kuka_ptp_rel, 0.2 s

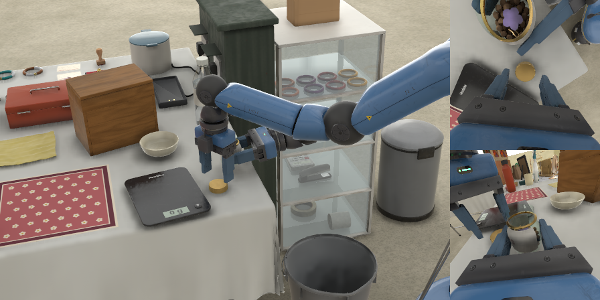R joints -32 36 39 115 -15 63, 695 226 50, 69 71 -15, 71 -70 0, 57. L joints 9 44 59 0 -103 72, 670 312 50, 0 0 -100, -99 16 0, 64. Torso joints 569. Camera -120 1439 899, 49 -72 -50, -84 -53 -5

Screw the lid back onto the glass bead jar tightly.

R: PTP_REL {A1 0.01, A2 0.03, A3 -0.09, A4 0.14, A5 -0.03, A6 -0.15}
R: GRIP(40.8)
L: PTP_REL {A1 -0.01, A2 -0.29, A3 -2.96, A4 0.00, A5 3.24, A6 0.00}
